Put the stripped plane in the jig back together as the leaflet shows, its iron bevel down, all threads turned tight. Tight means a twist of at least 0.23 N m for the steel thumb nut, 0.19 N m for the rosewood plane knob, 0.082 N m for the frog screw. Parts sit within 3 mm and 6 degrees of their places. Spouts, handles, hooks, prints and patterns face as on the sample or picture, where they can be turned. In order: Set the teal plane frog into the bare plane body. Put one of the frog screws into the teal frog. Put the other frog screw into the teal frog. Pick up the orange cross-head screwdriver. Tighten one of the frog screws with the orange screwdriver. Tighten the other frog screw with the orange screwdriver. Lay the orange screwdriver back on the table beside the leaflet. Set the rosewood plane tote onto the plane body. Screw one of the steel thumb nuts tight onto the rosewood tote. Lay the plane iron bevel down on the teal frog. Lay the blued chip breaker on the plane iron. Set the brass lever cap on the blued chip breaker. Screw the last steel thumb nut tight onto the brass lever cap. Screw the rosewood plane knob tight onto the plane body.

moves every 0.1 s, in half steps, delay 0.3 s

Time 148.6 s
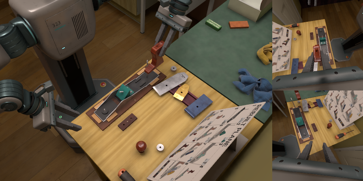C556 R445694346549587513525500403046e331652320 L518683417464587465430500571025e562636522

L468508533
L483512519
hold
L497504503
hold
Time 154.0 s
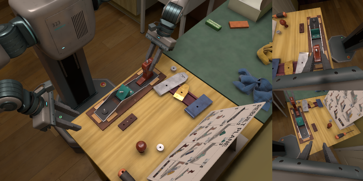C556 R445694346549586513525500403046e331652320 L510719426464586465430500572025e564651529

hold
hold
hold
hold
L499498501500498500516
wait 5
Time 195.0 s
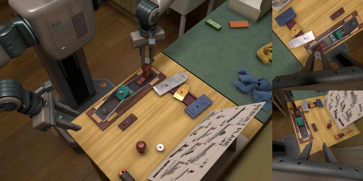C556 R445694346549586513525500403046e331652320 L509707425500600500406500466026e560624491

L499498504500560500500
L498498506500562500500e504512498
L499498504500546500500
hold
L499498504500514500500
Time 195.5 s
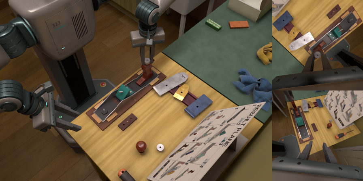C556 R445694346549586513525500403046e331652320 L509707425500600500401500485026e561625491

hold
hold
L497498503500508500511
hold
hold
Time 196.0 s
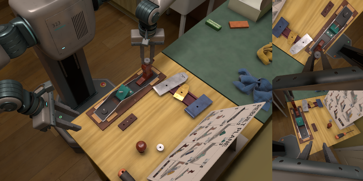C556 R445694346549586513525500403046e331652320 L509707425500600500400500497026e561625491

L500500503
hold
hold
hold
R504498498 L499486501500502500500
R512498489 L500472503500506500500
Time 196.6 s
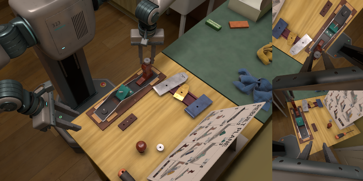C556 R445694346549586513525500403046e331652320 L509707425500600500400500501037e561626491

R524498476 L504448501497512500500
R535498467 L511432499495520503500
R542496459 L524428494490528505500
R544496459 L535442491488536508500e504506552
R536496465 L543480490485540508500
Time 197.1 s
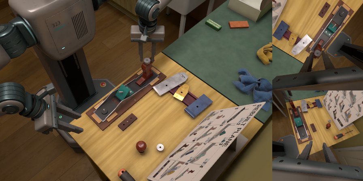C556 R448694343549586513525500403046e333652320 L509701425500600499400500506037e560624492

R526496477 L546516490485540508500
R512498489 L545544489485540508500
L546554487485540508500
L545560489485540508500
L545560489485540508500
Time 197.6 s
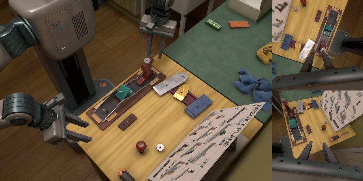C556 R456693335548587513525500403046e340652317 L517695423493599491406496533037e562627503

L545560489484542509500
L545560489484542509505
L545564489482540508500e506556524
L543566490483540507520e504548517
L539570492485536505500
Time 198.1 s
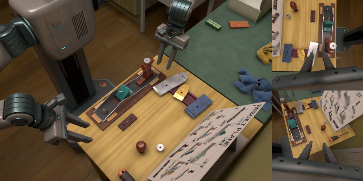C556 R456694335549587513525500403046e340652317 L528708420481597483421495562037e566643511

L535570494488532505507
L524558494490522505500
L514542499495514503500
L506522500
hold
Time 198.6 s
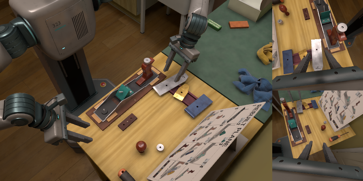C556 R456694335549587513525500403046e340652317 L536723418471594480440499580064e567655515

hold
hold
L499498501
hold
L497498500
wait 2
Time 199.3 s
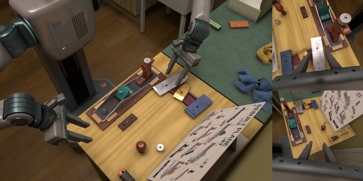C556 R456694335549587513525500403046e340652317 L538728417468593480445500584064e567658515

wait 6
L496506502
L494514500
L491522498499502499500
L490524496
L490524496
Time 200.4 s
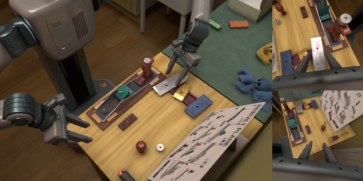C556 R456694335549587513525500403046e340652317 L538729417468593479445500584064e567659515

L491522498
L491520498
L491518498
hold
hold
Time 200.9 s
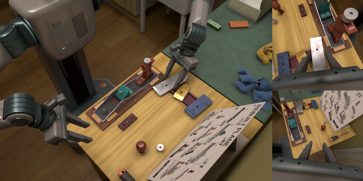C556 R456694335549587513525500403046e340652317 L536734416469593479446501584064e567661514

hold
L499498501500500500460
L499498501500500500460
L499498501500500500460
L499498501500500500490
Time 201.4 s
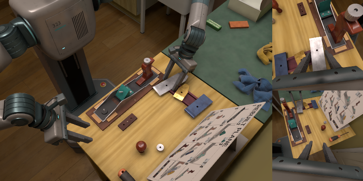C556 R456694335549587513525500403046e340652317 L535736415469593479446501584064e567662513

L499498501500500500490
L499498501500500500490
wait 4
L499488501
L499474501
L496450499501500499500e500470492
Re503492500 L489430498503498497500
L470412492508496491500e501448466
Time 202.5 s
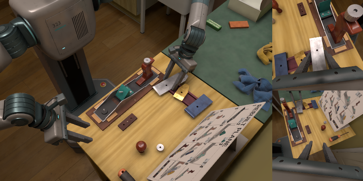C556 R456694335549587513525500403046e340652317 L535736415469593479446500584057e567662513

L450404485512496484500e499436441
L431408479516494479500e495428410
L422412473518494476500e488416390
L418412472520492475500e477406378
L416414474520492475500e464398372
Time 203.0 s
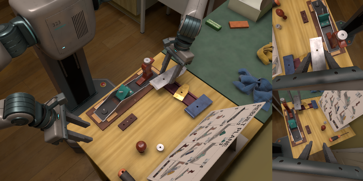C556 R456693335549587513525500403046e340651317 L529720414475596484444500583057e567653509

L416414474520492475500
L415416475521492473500
L409428473522492472500
L403448470524490470500
L402488469524490470500
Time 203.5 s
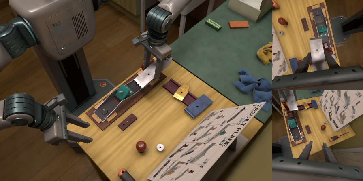C556 R456694335549587513525500403046e340651317 L511701407495600498439499579057e562631483

L408528471522490472500e395468348
L419568476520492475500e405500360
L434588481516494479500e418526376
R502496504 L447594485512496484500e433542395
L457584488511496488500e444548413
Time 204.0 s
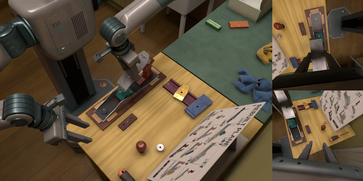C556 R455694334549587513525500403046e340651317 L490696400518597517433499574057e541614449

L468562493507498493500e458538439
L479540497504498496500
L490520499
hold
hold
